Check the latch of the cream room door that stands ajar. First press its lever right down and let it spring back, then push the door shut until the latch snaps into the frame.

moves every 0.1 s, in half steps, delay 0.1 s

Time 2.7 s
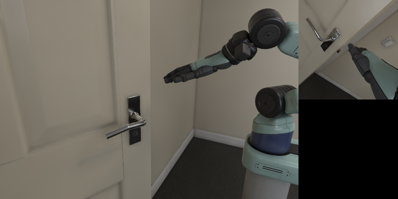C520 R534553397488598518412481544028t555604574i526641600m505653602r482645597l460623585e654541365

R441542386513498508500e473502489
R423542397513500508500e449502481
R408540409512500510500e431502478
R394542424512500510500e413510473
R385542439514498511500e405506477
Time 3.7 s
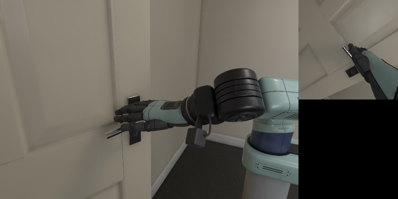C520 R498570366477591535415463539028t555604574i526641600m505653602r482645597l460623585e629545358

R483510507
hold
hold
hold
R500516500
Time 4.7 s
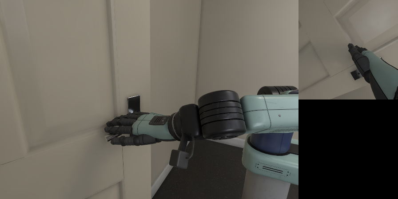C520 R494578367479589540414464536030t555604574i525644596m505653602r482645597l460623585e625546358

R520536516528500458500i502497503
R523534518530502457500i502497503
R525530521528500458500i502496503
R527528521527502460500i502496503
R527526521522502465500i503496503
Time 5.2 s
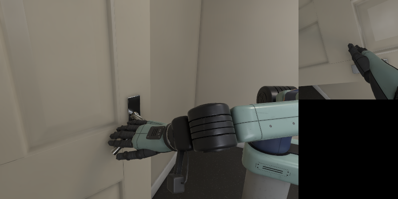C520 R499584371501582557407480531030t555604574i526645595m505653602r482645597l460623585e619546358

R525526519517502473500i502495503
R522524516i503495503
R516522513i503496502
R510520510m500501500
R509518508i503496504m499501500
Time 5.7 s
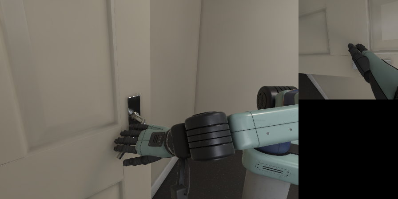C520 R503586374510575565405488529031t555604574i526646592m505655600r482646596l460625583e618546358

Ri503496505m499497504l500498502
Ri503496506m499496505l500498503
R507516507497504493500i503495507m500496506r501498503l500497504
R507514505m500496505
R498506500494504499500i503494508m500495507l500497503
R489496494489504504500r501497503l500498502
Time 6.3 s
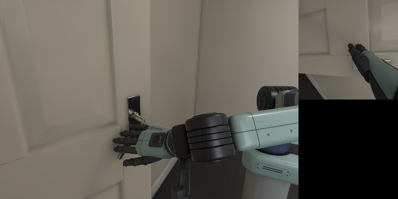C520 R503586374510575566405488528032t555604574i527646593m504657598r482646596l460624584e618546358

R480488488481504515500i503494508m500494507l500497503
R476484484473502526500i503496505m500495505l500499501
R476482484470502533500i502495506m500496505r500501499
R478482484467502535500m500497503l500501499
R480478484469502535500m500498502
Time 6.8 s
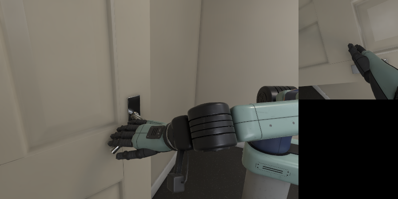C520 R498583370497584554408476531029t555604574i528644596m504652604r483644598l460622586e619546358

R482476487469500535500m500498502r500501499
R486470489474500530500i500495505m500502497
R489462492479500525500m500504496
R491460496482500521500i500497504m500504496
R488458500482500521500i500498503
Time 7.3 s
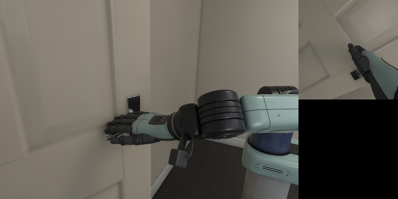C520 R494576367476590537415462538028t555604574i528641599m504652603r482645597l460622585e625547357

R481462507482500523500i499501499m500500499
R473468516482500523500i499503496m500501498
R467480525484500522500m500500499
R463490536487498516500i499503497
R455494549492498511500m499502498
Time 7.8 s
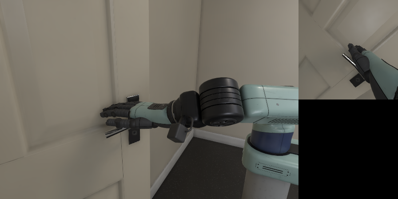C520 R489570369462589526422454542028t555604574i527642598m505651604r483645598l460622585e626546358

R451498558
R446500566498498502500
R440500573498496500500m498503496
R436500574i500500499m498503496
R434500576500496500500
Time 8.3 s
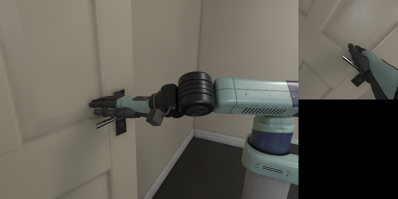C520 R478570381459588522422453542029t555604574i526644597m505652603r483645597l460622585e619542359

R430500573i501500500m498503497
R429500571500496500500m500501500
R427500566i500500501
R430498565500496502500
R433500557500496502500m500500499
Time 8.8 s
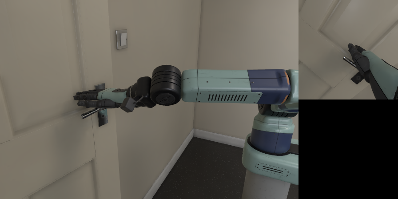C520 R463570396459588522421453540031t555604574i527644597m504655600r483645597l460622585e604536364

R436500554i500501498
R439500546500496500500
R444498541m500501498
R449500536i500501498m500501499
R454500532500498500500i500501498m500502498
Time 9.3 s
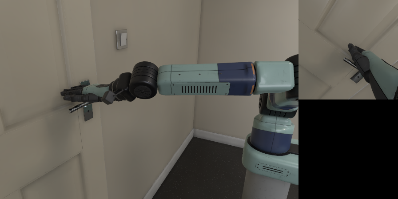C520 R450570407458588521420453538028t555604574i527642599m504652604r483645597l460622585e590532370

R459500527i500502497
R465500524i500502497m500503496
R470500519500498502500
R475500514
R479500513
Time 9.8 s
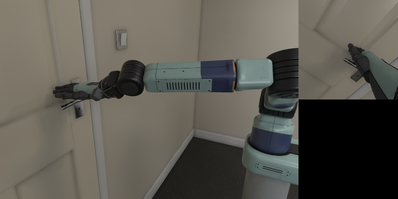C520 R442570412457588520420453537029t555604574i526641600m504654602r483645597l460622585e581531375

R481502513m501501499
R481502515m502501498
R483502513497498495500
R486502512
R488500508
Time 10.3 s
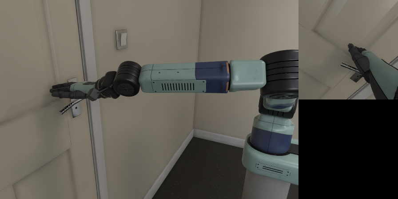C520 R438569414456587520421451536028t555604574i526641600m504653602r483645597l460622585e578532376

R488502510499498496500m501501498
R486504512
Rm502503496
Rm502505495
Rm503506495
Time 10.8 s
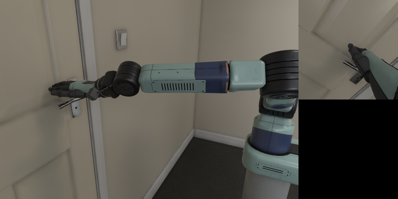C520 R438568414453586521422449535026t555604574i526641600m503649605r483645597l460622585e578532376

Rm503506494
hold
R492506509m504506493
R510502500m504507492
R535496488m504508492
R567486467m503507492
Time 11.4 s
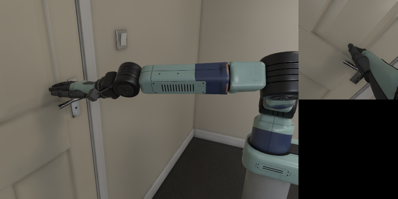C520 R438569414453586521422449536027t555604574i526641600m504650605r483645597l460622585e578533376

R597478448m499500500
R612474439m498498502
R617476437m498500500
R609476444m499501498
R596478450
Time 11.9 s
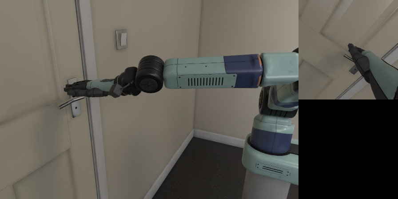C520 R456565405457588519420453536028t555604574i526641600m505653603r483645597l460622585e596527371

R574484462
R552488473m499501498
R529494485m499502497
hold
hold
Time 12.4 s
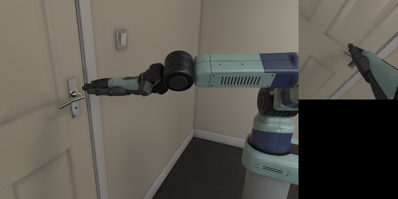C520 R471562397457588519419453536027t555604574i526641600m504651606r483645597l460622585e612527367

hold
R500500500
hold
hold
hold
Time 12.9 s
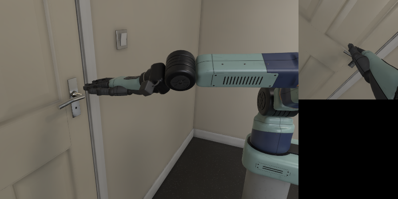C520 R472562396457588519419453536027t555604574i526641600m504651606r483645597l460622585e613527367

hold
hold
hold
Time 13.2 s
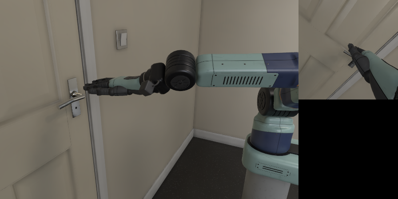C520 R472562396457588519419453536027t555604574i526641600m504651606r483645597l460622585e613527367

hold
hold
hold
hold
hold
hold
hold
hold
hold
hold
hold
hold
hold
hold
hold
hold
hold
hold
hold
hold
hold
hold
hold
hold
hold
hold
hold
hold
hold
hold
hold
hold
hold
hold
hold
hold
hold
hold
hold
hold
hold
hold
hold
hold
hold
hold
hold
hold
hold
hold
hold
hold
Ri501502497
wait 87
Ri500502497
done
